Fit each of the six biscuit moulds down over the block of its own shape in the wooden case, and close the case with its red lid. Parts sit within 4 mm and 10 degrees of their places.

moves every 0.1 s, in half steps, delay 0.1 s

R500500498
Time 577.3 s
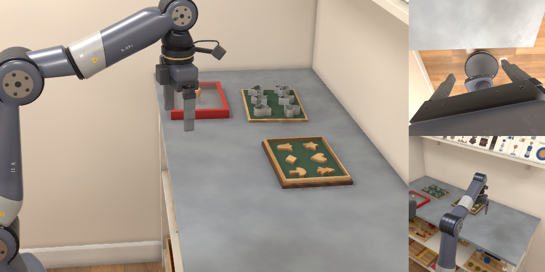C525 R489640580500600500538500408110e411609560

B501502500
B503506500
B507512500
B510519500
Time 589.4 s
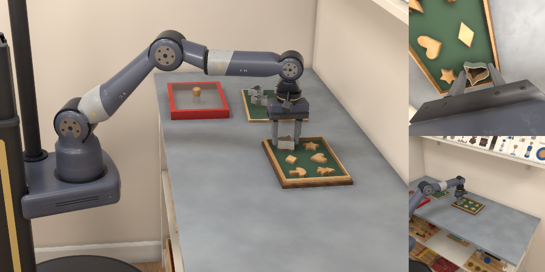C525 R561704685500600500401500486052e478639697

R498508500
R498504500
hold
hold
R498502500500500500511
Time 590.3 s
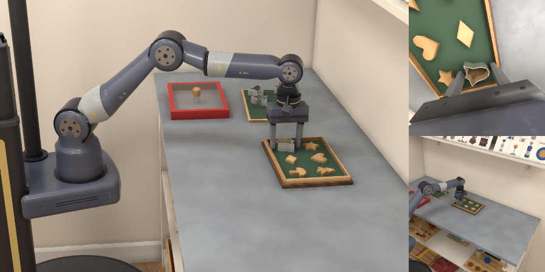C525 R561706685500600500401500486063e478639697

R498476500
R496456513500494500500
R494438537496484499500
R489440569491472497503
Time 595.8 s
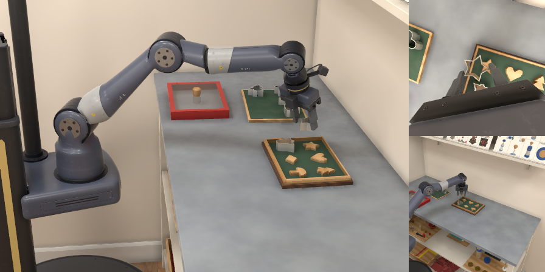C525 R577694692525594523567501425056e478640695

R506532477
R499522496
R498516500500500500500
R498508500
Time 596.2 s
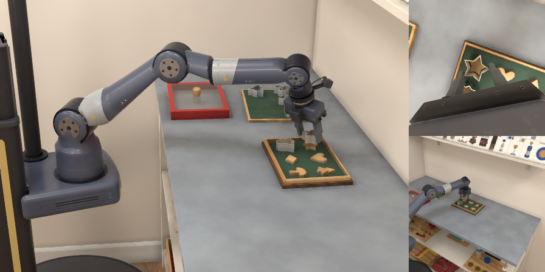C525 R579700686525594523569500427056e482646691

R498504500
hold
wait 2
R498500500
hold
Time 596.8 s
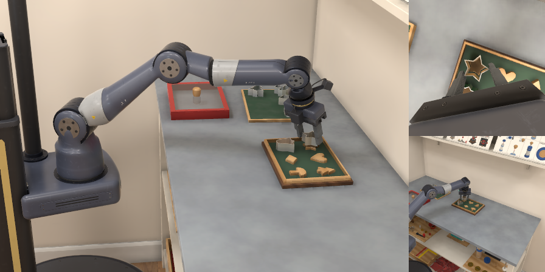C525 R579701686525594523569500427056e482646691

R498504502502500500500
R498510502
R498514500
R498512500
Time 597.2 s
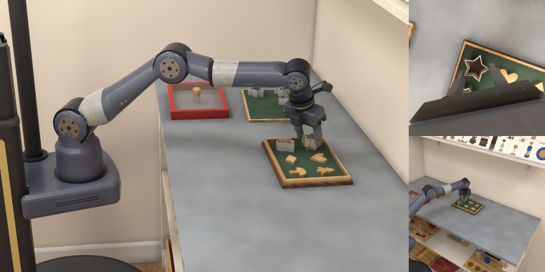C525 R579703687525594524569501427056e482646691

R498510500
R498508500
hold
hold
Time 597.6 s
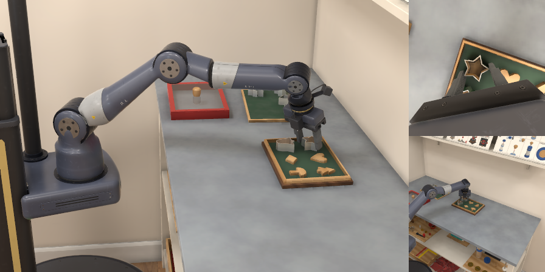C525 R579705687525594524569500427056e482646691

R498502500500500500510
R498502500500500500507
hold
hold
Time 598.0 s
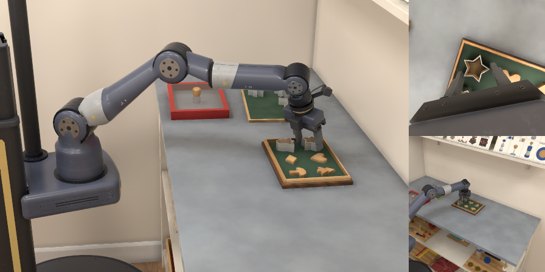C525 R579705687525594524569500427063e482646691

R498488500
R498472500
R492454515502498498500
R485440545502494498500
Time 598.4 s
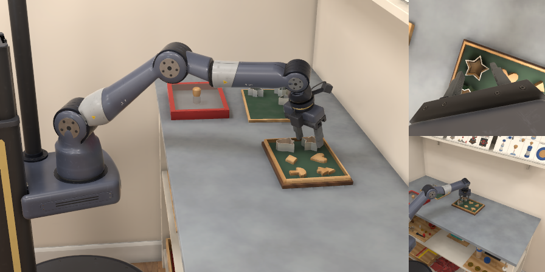C525 R579702687525594524569500428063e482646691

R475444579500488500500
R467466605500486500500
R461484620502484500500
R460492626502482498500
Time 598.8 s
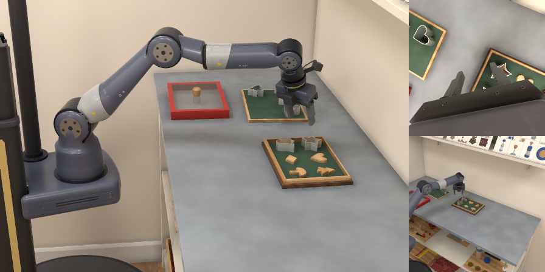C525 R573693706524593527575500434063e476637698

R462496624502480498504
R460498626504478499500
R462498624504480499500
R462498622502480498500
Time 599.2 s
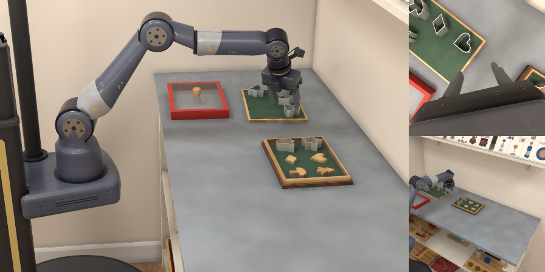C525 R565692733520593532584500446067e469629709

R462498624502480498500
R462498626504480499500
R462498624504480499500
R462500624502482500500
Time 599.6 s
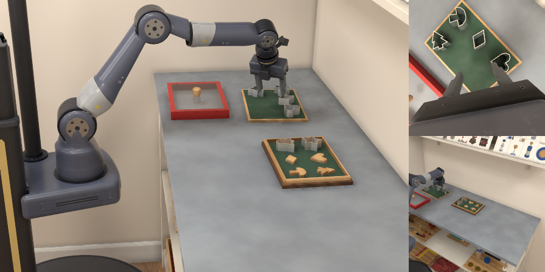C525 R556692761516592536591500459067e465627719

R463502618502486500500
R466506609502488500500
R473512584
R486522547
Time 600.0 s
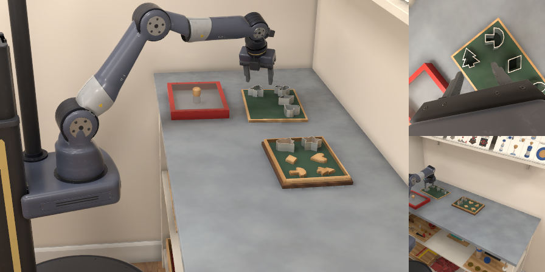C525 R548693786513592538595500469067e464628730

R494522515502498500500
R498514502
R498504498
R497500496
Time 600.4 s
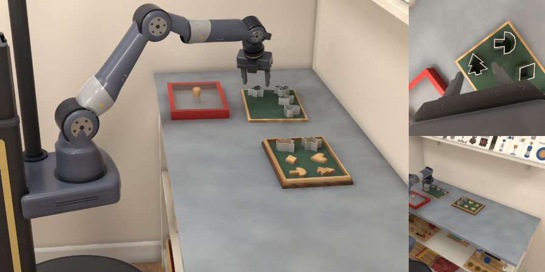C525 R547698790512591539595500470067e464629733

hold
R500500498
hold
hold
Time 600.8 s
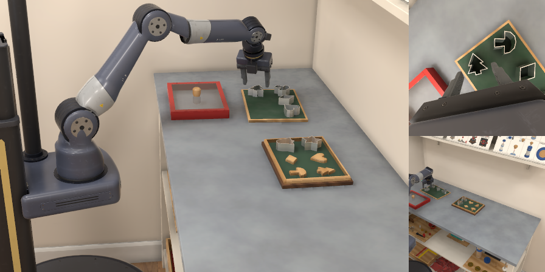C525 R547698790512591539595500470067e464629733

hold
R498514498
R496530499502500500500
R496534499
R498526498
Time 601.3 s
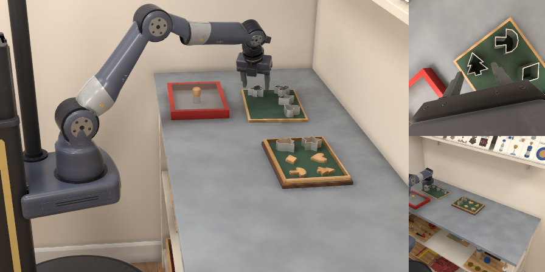C525 R547701790512591539595500470067e464630733

R500514498
hold
hold
R498498498500502500480
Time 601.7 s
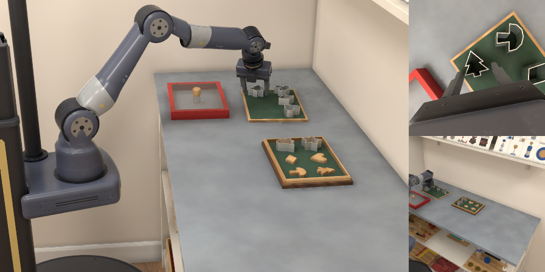C525 R547705790512591540595500470067e465630733

R498500498
hold
hold
hold
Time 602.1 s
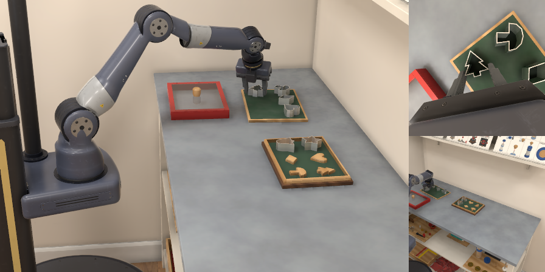C525 R547705790513591539595500469053e465630733

hold
R498484498500498500490
R499464496500500500500
R506440473500506500500
R511428445500510500500
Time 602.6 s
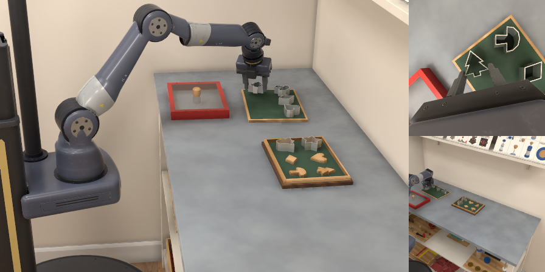C525 R547701789513591539595500469053e464630733

R518444412500516500500
R523470387500522500500
R525488374500526500500
R527496372500528500500
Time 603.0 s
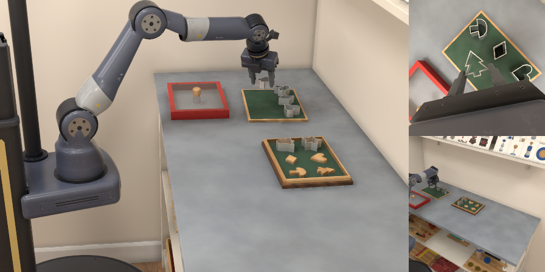C525 R553691766519591537589501454053e461624722

R527498372498530500500
R525498374498530500500
R527498372498532500500
R527500372500534498500
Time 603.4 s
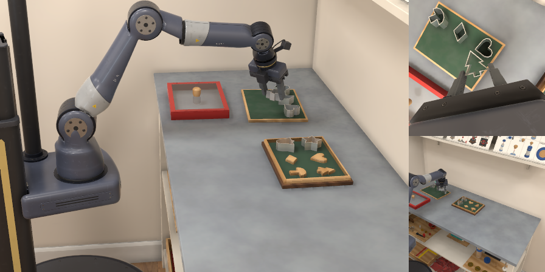C525 R559690741525591532577501437053e461623714

R528500376500536498500
R526498376498536500500
R525498374498534500500
R527500374500534500500
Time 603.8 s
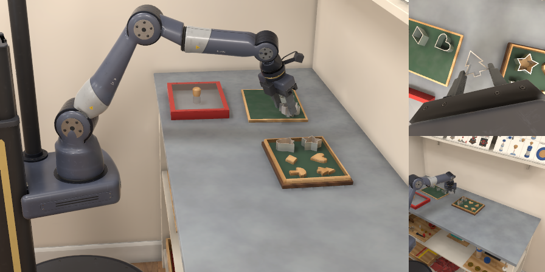C525 R565690713533591524558500419053e462624705

R527498372500534500500
R527498374498532500500
R528498376498530498500
R528500376500528498500
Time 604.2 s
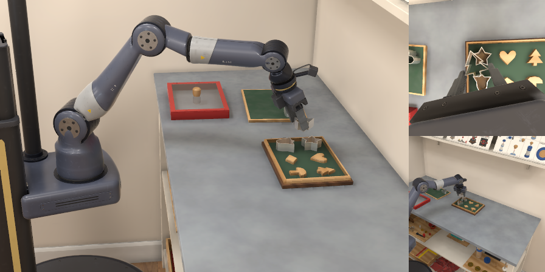C525 R572690686538591515536500407053e467628696

R527502374500526500500
R526506378500524500500
R523516395498520498500
R516526416498514498500
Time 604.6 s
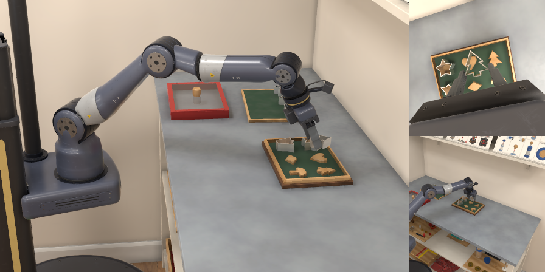C525 R579692658540591508518501402053e475640684

R510532450
R503530479
R499522496
R498514500
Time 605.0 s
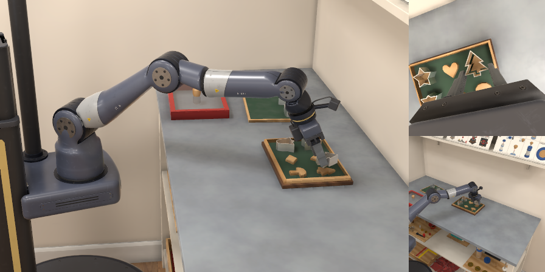C525 R581699649540591505513500401053e479648678

R498506500
R498502502
R498500502
hold
hold
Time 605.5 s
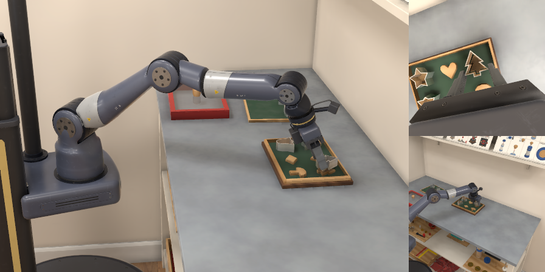C525 R581701649540591505513500401053e479648678

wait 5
R498504500502502500500
R498510500
R498514498
R500514500500500498500
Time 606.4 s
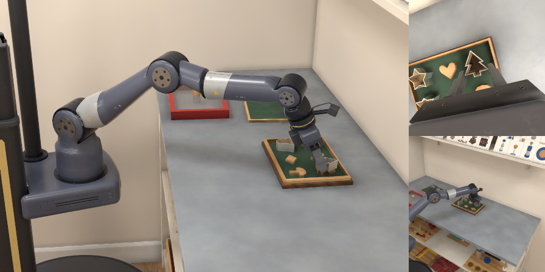C525 R581702649540591506513501401053e479648678

R498512500
R498508500
R498502500
hold
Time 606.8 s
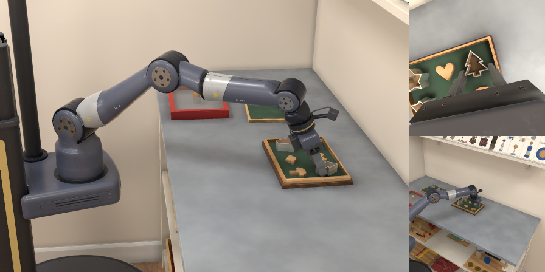C525 R581705649541591506513500401053e479648678

hold
R498500500500500500510
R498500500500500500509
hold
hold
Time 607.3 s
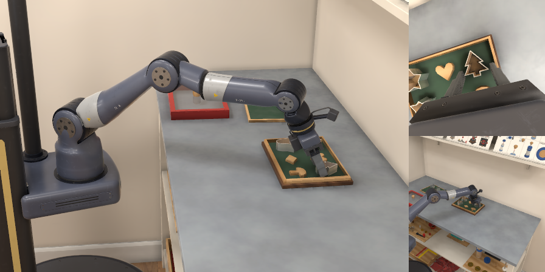C525 R581705649541591506513500401062e479648678

R498490500
R498476500
R498456514500504500500
R496440539500512500500
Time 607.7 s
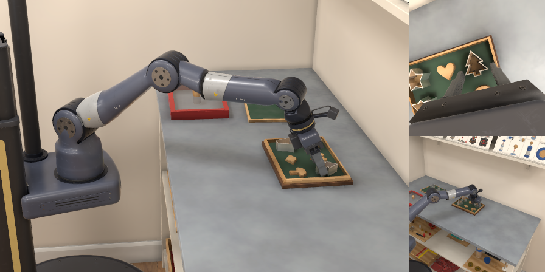C525 R581703649541591506513500401062e479648678

R494442572500520500500
R493462603500526502500
R492482621498532502506
R491492625498536502500
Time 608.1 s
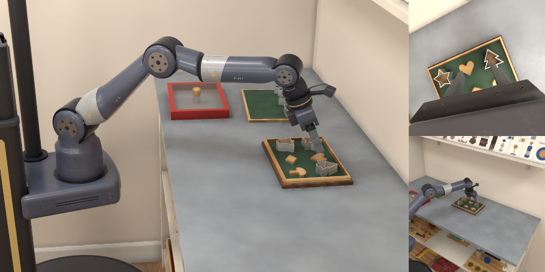C525 R580693663541591500499501400062e475639687

R490496623500538500500
R492498623500538500500
R492498623500540502500
R492498623502542502500
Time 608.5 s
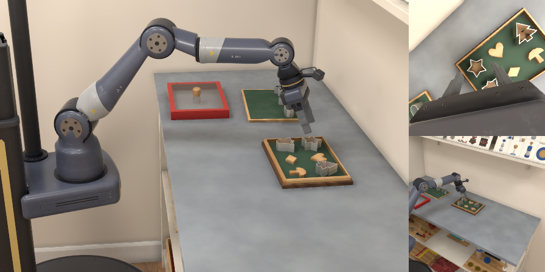C525 R578692691538592488471500404068e471632703

R492498623502540502500
R491498625502538502500
R492500623500536502500
R492500623500534500500
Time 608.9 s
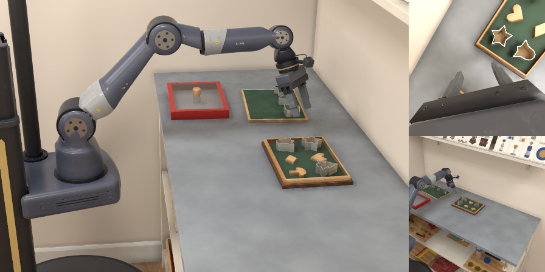C525 R576692721531592477441500420068e476637721

R493504615500528500500
R493508605502520500500
R495516576502512500500
R496522537
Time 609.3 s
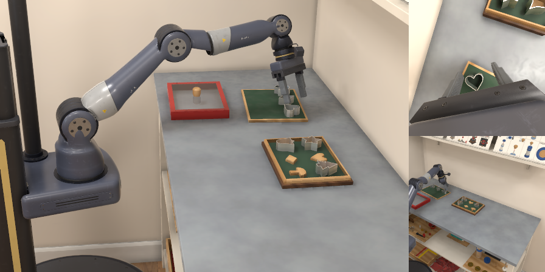C525 R575693744526593472427500431068e480646732

R498522511
R498514500
R498506498
R500502498
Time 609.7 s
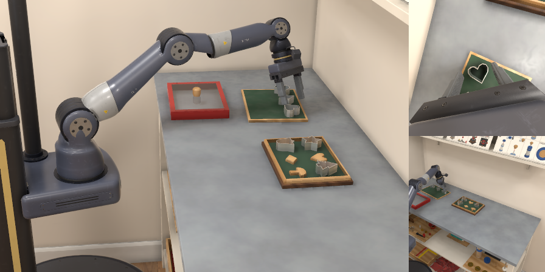C525 R574697749525593472426500433068e480648735

hold
hold
R498498498
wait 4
R499498496
hold
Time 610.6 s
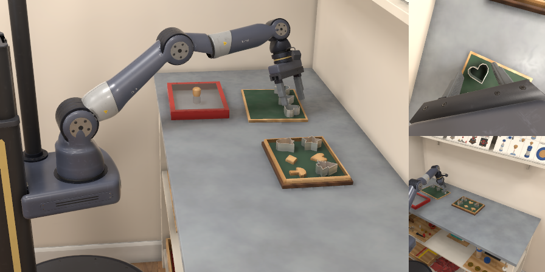C525 R574698749525593472426500433068e480648735

hold
hold
R498516498
R498532498
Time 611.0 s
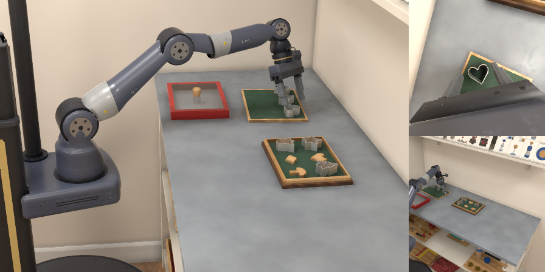C525 R574698749526593472426500433068e480648735

R498534500
R498526500
R498514498
R498504498
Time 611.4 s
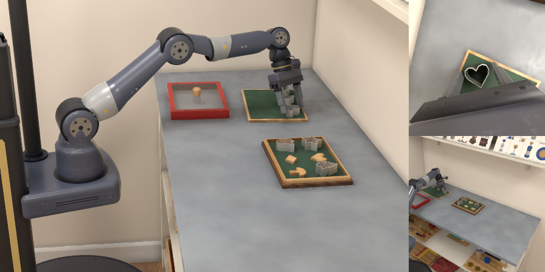C525 R574705749525593472426500433068e480648735

hold
R498498498500500500480
hold
R500500498
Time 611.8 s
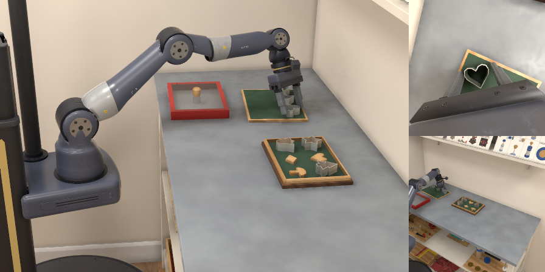C525 R574705749525593472426500433061e480647735

hold
hold
hold
R498486498
R499468496500498500490
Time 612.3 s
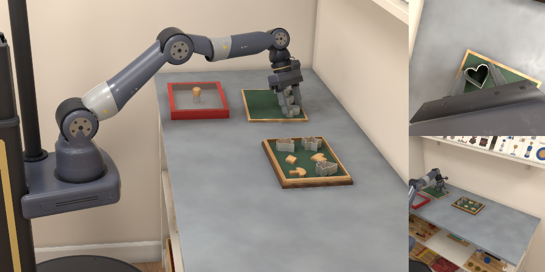C525 R574705749525593472426500433054e480648735

R503442479500492500500
R504430453500486500500
R508442417502476500500
R512468392500466502500
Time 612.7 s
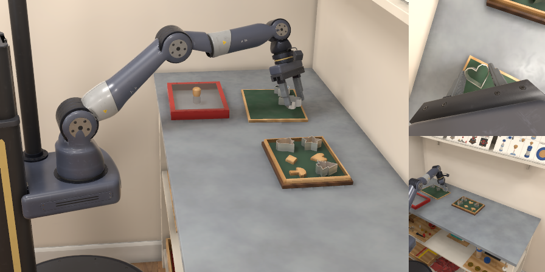C525 R575695744527593473430500429054e479645731

R514484380500458500500
R514494378500454500500
R512496378500452500500
R514498378500450500500
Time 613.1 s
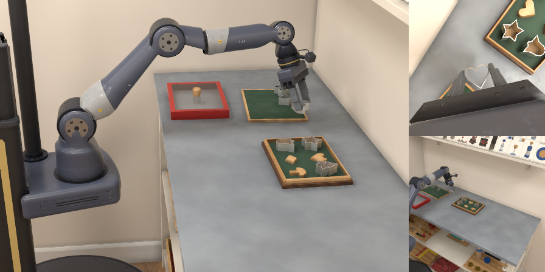C525 R579691719533593483455500411054e475636717

R514498378500450500500
R514500376500452500500
R514504378500458500500
R515510382500462500500
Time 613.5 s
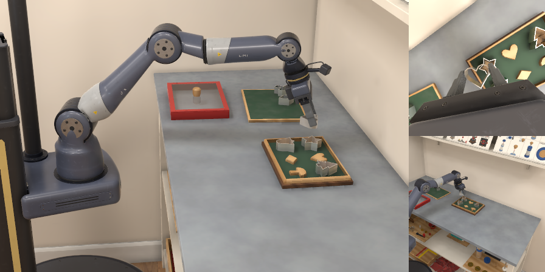C525 R582691692537593497490500400054e476637701

R512520401500472498500
R506528430500484498500
R504530461498492500500
R500528486
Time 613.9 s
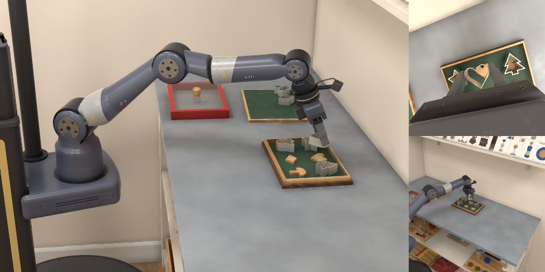C525 R586695671537593505512500401054e482647689

R498518498
R498510500
R498506500
R498504500
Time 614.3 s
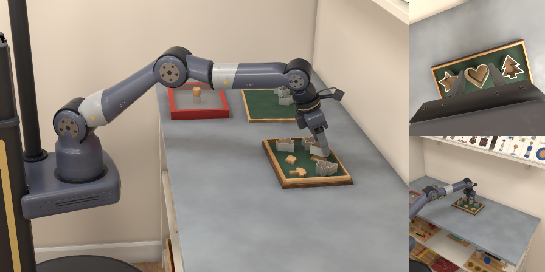C525 R586700669537593504513500401054e482648688

hold
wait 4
R498498502
hold
hold
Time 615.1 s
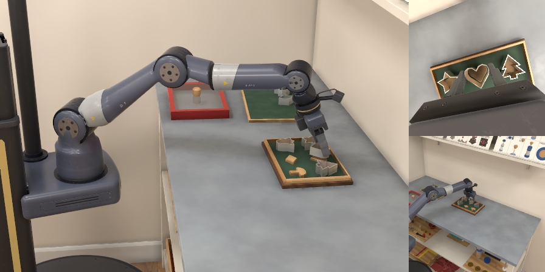C525 R586701669537593504513500401054e482648688

hold
R496504501502498498500
R496510501501498496500
R496514501
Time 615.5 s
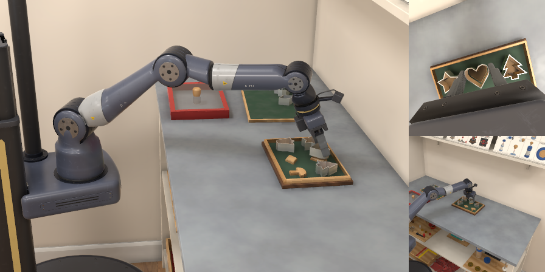C525 R586702669538592505514500401054e482647688

R498512502
R498512500
R498508500
R498504500
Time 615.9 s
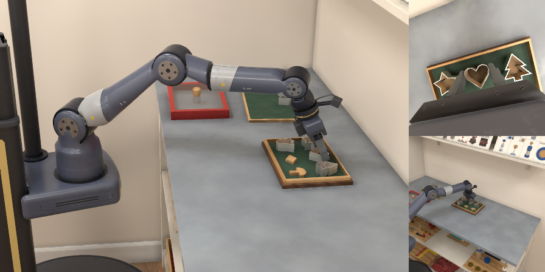C525 R586705669538592505513500401054e481647688

hold
R498500500
hold
R498500500502500500511
hold
R498500500500500500500
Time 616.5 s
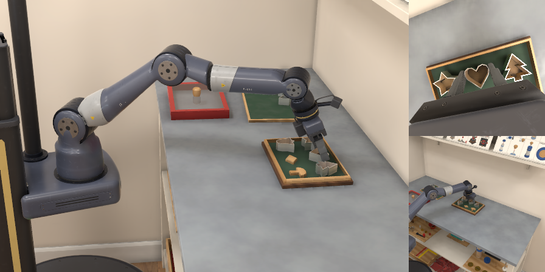C525 R586705669539592506514501401054e481647688

hold
hold
hold
hold
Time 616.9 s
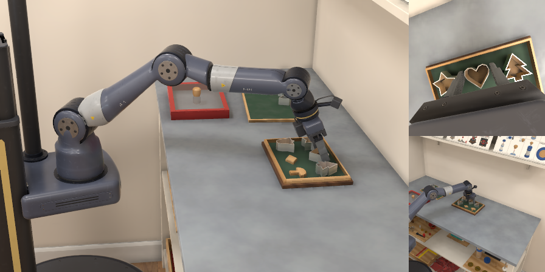C525 R586705669538592505514500401064e481647688

hold
R498496500
R498482500
R499464504
R495446529500502500500
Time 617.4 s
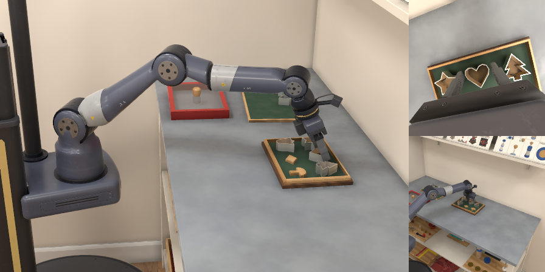C525 R586703669538592506514500401065e481647688

R492440560500506502492
R487452593498508502500
R485474616498510502491
R483490627500512502500
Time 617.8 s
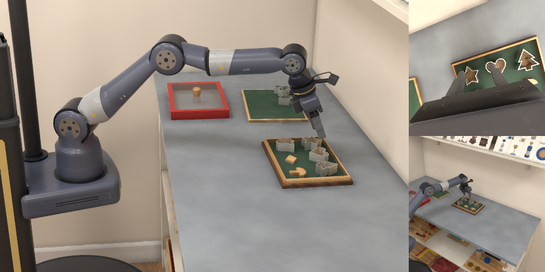C525 R584692685537593503509500400053e479641694

R482498625500514502494
R483498627501514504500
R482496625501514504500
R483498629501514504500
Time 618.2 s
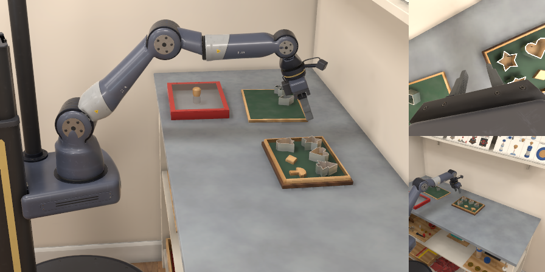C525 R580692713535594500498500400046e475635708

R484498624501514504500
R483500627501514504500
R482500625500514502500
R483498627500512502500
